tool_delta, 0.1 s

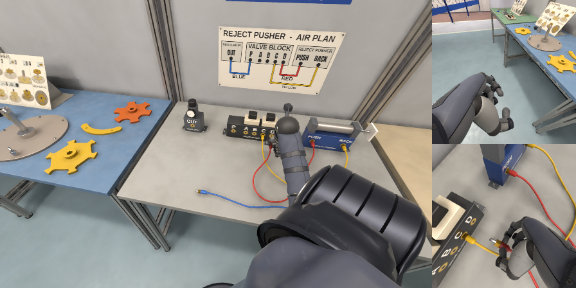R 237 568 545, -45 77 46, 86 51 -2, 2, tips 19 34 106, 20 57 108, 7 45 62, -10 43 55, -22 42 50. L -545 397 -52, 19 81 56, 97 -8 -22, 14, tips 17 -26 107, 17 -68 108, 7 -43 74, -10 -40 66, -21 -39 60. Base. Head -42 45. Camera 635, 0 71 70, 100 0 0

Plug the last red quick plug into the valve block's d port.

R508520519500503513498t501514492i502485490m500500501r500499501l500500500 L500500500500500500501t500500500m500500500r500500500l500500500 B500500500 E501500
